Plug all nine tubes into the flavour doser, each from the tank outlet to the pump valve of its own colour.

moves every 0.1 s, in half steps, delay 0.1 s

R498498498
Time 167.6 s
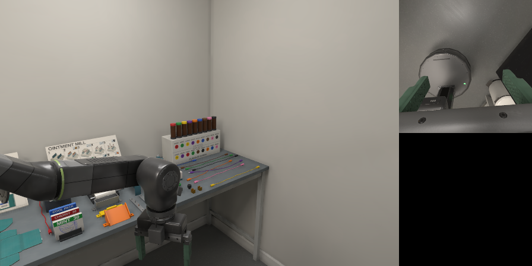C515 R478618378500600500597500476110e411526324

R477492510502500500500
R444480527506500497500
R417470536508500497500
R407468537508500499500
R409468537508500499500
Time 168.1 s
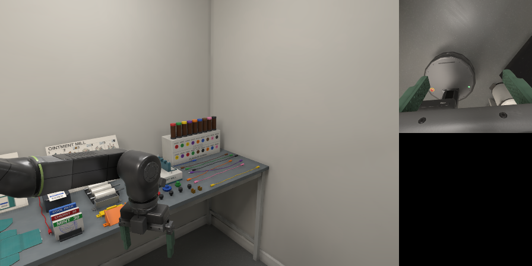C515 R465613385501600504597500475110e405525320

R409468535510500497500
R406466531510500497500
R404466527510498499500
R404466525510498499500
R404466523508500499500
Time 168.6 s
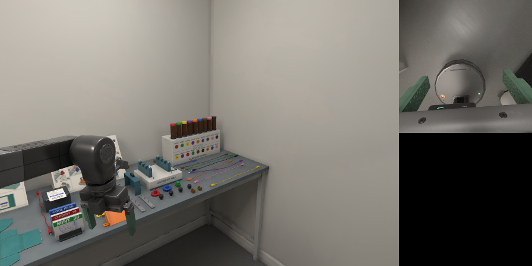C515 R439604393504599513597499476110e395523308

R405466519508500499500
R409468515508500499500
R434476508506500499500
R472490505504500502500
hold
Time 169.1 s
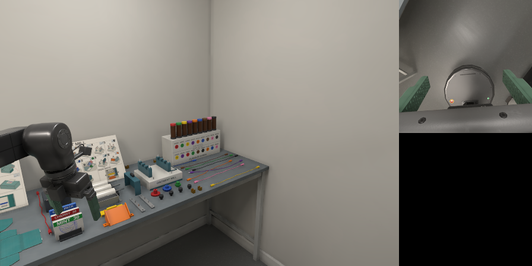C515 R417596397506598519597499476110e394523298

hold
R500500500
B501499500
B503497502
B505494504
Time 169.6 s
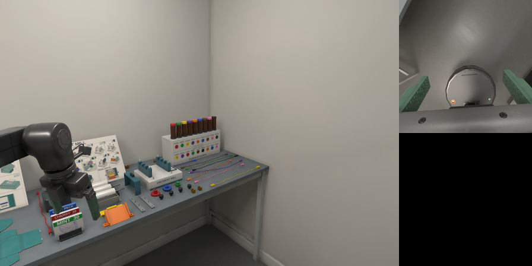C515 R417596398505598519597500476110e394523298

B508491505
B511488506
B514485508
B516482511
B519479512
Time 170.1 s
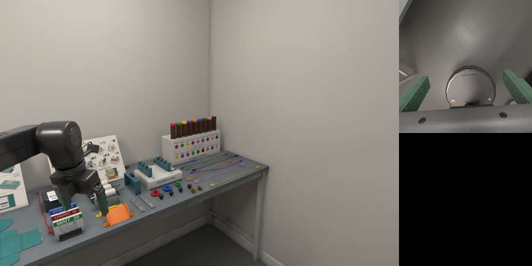C515 R422596403504598520598500478110e400523301

B521477513
B524474515
B526472517
B529469518
B531467519
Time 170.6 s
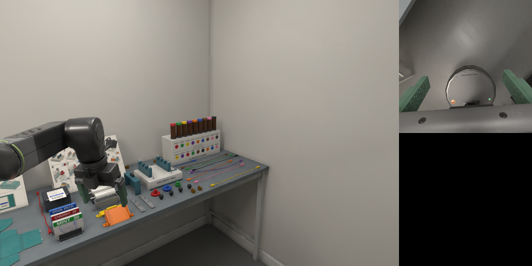C515 R432596414503598520599500484110e416523311

B533465520
B535462521
B537460523
B539458524
B540457525
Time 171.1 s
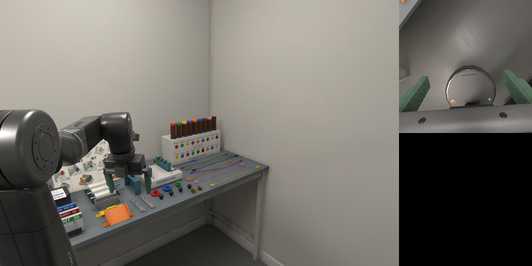C515 R447596431501598520600500492110e438523327

B542455526
B544454527
B545452528
B546451529
B548450529
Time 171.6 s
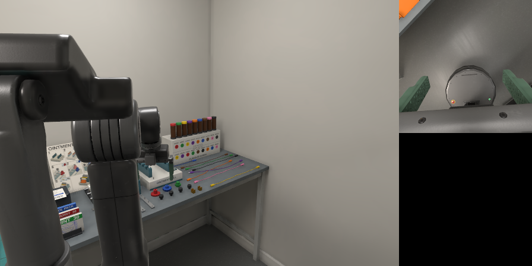C515 R464596457499598520600500504110e469523354

B549449529
B549448530
B549447531
B550447531
B551447531
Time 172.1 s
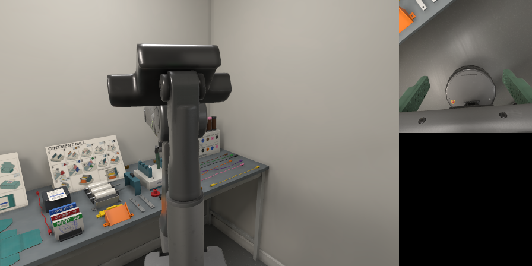C515 R478596485497598520599500516110e495523384

B551447531
B551446531
B551446531
B551447531
B550448531
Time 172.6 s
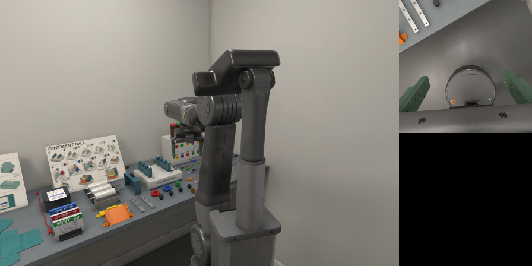C515 R489596516494598519596500527110e518523417

B549448531
B548448530
B548449529
B547451529
B546452528
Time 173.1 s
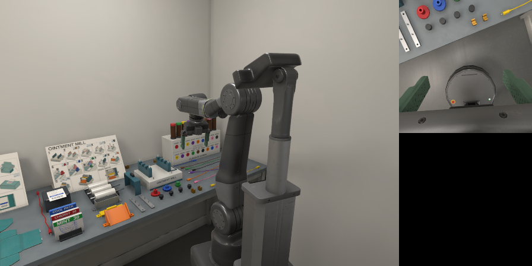C515 R495596543492598519593500537110e533523445

B544453527
B542454526
B541456526
B540458525
B538460523
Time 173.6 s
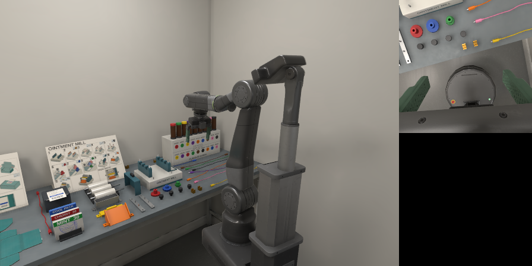C515 R499596573490598518588500548110e549523483

B536462522
B533464521
B531466519
B529468518
B527471517
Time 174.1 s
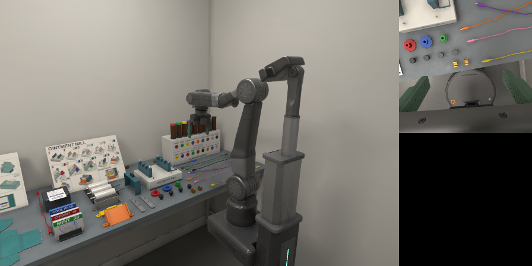C515 R500596592489598517584500554110e555523504

B525473516
B522476514
B520479512
B517482510
B514484509
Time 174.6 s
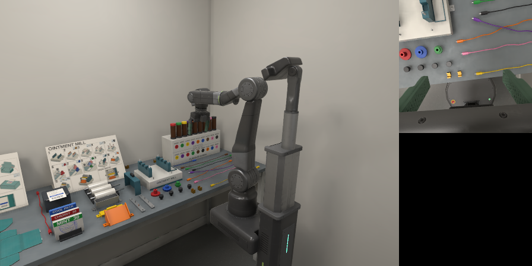C515 R499596607488598516581500558110e560523523

B511487508
B509490506
B507493504
B504496502
hold
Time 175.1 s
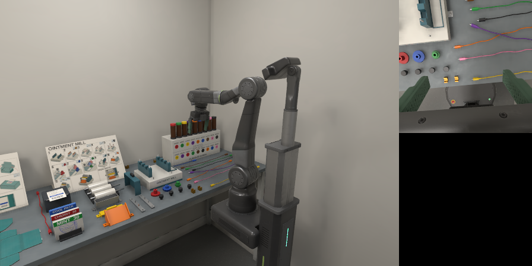C515 R498596613488598516580500560110e561523532

hold
hold
hold
hold
R500504500
R500514500e500514500
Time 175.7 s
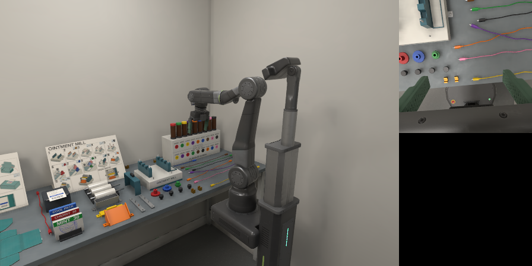C515 R498596613488598516580500560110e561523532

R500528500e500530500
R500538500e500540500
R500546500e500542500
R500550500e499542501
R501544499e500540500
